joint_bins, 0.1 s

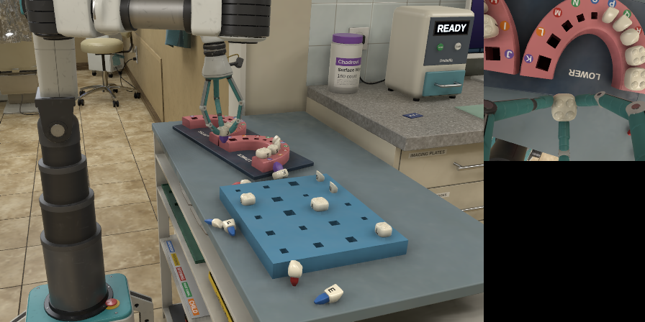R joints 93 32 -97 112 -98 87 -4, 430 -55 94, 9 -8 -99, -10 -99 7, 30, tips 0 -22 198, 19 11 199, -18 10 199. Torso joints 363. Base. Camera 66 -1328 527, 29 88 -37, 95 -31 2

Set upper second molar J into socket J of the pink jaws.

127 116 130 116 129 128 130 22 128 128 128 128 128 128 128 128 128 128 128 128 128
